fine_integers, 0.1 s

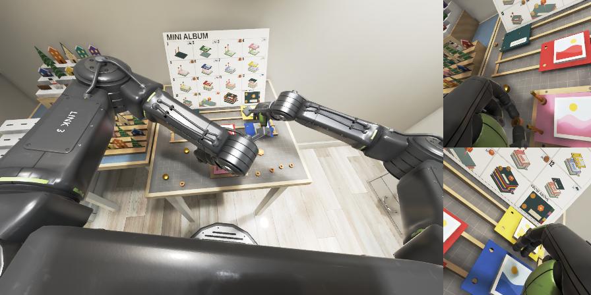R 542 -108 47, 1 0 -100, 98 18 1, 68, tips 15 5 124, 23 89 126, 6 88 125, -10 40 66, -21 39 60. L 343 47 80, 0 -1 -100, -74 -67 1, 3, tips 18 -34 106, 19 -58 108, 7 -45 63, -10 -42 56, -22 -42 51. Base. Head 5 57. Camera 93 5 546, 55 5 -84, 9 -100 0
54224,-10803,4711,20055,24046,150,6813,1507,523,12444,2341,8864,12569,616,8808,12534,-981,4008,6592,-2137,3890,5965,34254,4733,7994,28681,-12676,-7,298,1812,-3378,10583,1867,-5841,10766,664,-4512,6292,-1044,-4224,5590,-2191,-4168,5095,0,0,0,861,9873

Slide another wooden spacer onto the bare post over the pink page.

54226,-10813,4695,20055,24043,141,6846,1514,449,12443,2344,8847,12570,619,8731,12532,-986,4007,6605,-2090,3902,5981,34309,4647,7796,28675,-12685,-12,0,1878,-3823,10343,1961,-5256,10484,667,-4473,6320,-1066,-4250,5554,-2150,-4165,5096,3,-7,4,863,9871
